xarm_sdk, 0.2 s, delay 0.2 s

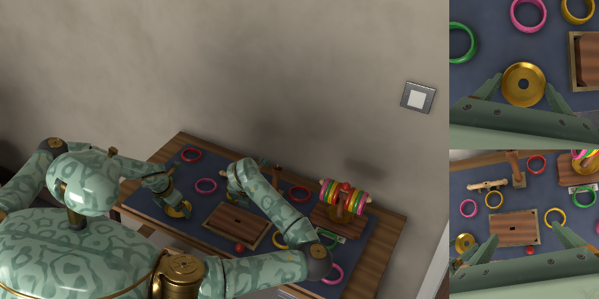R 527 -304 1012, 46 -6 -88, -14 -99 0, 110. L 566 -51 882, 37 -21 -90, -49 -87 0, 87. Base. Camera -602 -499 2085, 77 20 -61, 27 -96 3
right.set_servo_cartesian([526.9, -304.1, 1011.5, -179.9, -27.8, -8.2])
right.set_gripper_position(850)
left.set_servo_cartesian([565.5, -50.8, 882.3, 179.8, -25.4, -29.2])
left.set_gripper_position(674)
base.move(0.0, 0.0, 0.0)

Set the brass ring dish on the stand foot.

left.set_servo_cartesian([523.5, -56.4, 926.5, 179.7, -25.5, -34.8])
left.set_gripper_position(649)
